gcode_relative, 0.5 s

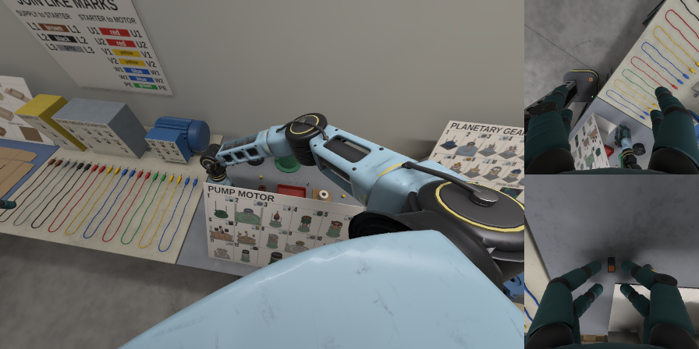R 464 -25 22, -15 9 -98, -50 -86 0, 25, tips 19 -21 131, 19 21 131, -19 20 131, -19 -21 131. L 399 384 354, 0 0 -100, 100 0 0, 112, tips 19 66 131, 19 -66 131, -19 -66 131, -19 66 131. Base. Head -26 57. Camera 117 -28 687, 48 -24 -84, -43 -90 0

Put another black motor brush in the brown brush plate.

T1 G91 G1 X-0.3 Y0.4 Z-0.8 A0.0 B0.0 C0.0 S13.9
T1 M100 (thumb) 0.0 5.2 0.0
T1 M100 (index) 0.0 -6.1 0.0
T1 M100 (middle) 0.0 -6.1 0.1
T1 M100 (ring) 0.0 4.6 0.1
